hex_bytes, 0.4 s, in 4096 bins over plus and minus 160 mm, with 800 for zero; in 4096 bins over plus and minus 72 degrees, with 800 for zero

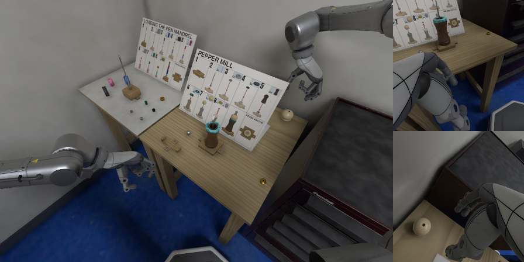R 408 432 576, -11 99 8, 80 13 -58, 69, tips 12 9 134, 26 94 136, 7 94 135, -11 43 71. L -180 561 250, 32 88 -36, -74 0 -67, 27, tips 15 -21 122, 17 -81 123, 7 -47 80, -11 -43 71. Base. Camera 624, 0 76 65, 100 0 0

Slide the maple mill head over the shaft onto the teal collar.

9CF8D6B837587D569154E800800800800800800800800800800800800800800800800800800BC1800800800800800800800800800800800800800800800
